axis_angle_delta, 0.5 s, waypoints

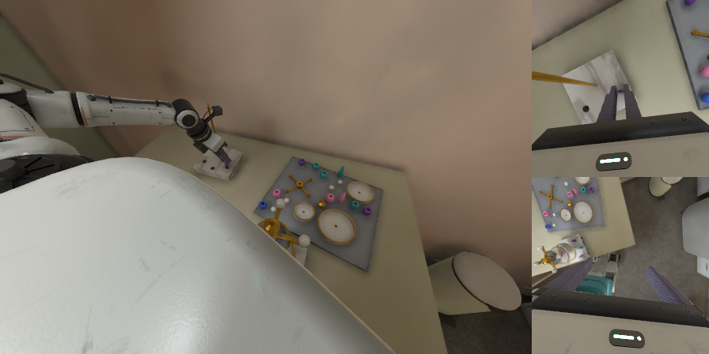R 325 -181 474, 0 0 -100, 0 -100 0, 128. L 384 537 76, 37 4 -93, 12 -99 0, 16. Base. Head 45 49. Camera 126 55 565, 47 46 -75, 70 -71 0

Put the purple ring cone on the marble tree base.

right position: 0.0 0.0 0.0; rotation: 0.67 0.74 -0.01 0.1
left position: 0.0 0.0 -1.2; rotation: 0.65 0.44 -0.62 0.2; gripper: 0.0
base: 0.0 0.0 0.0
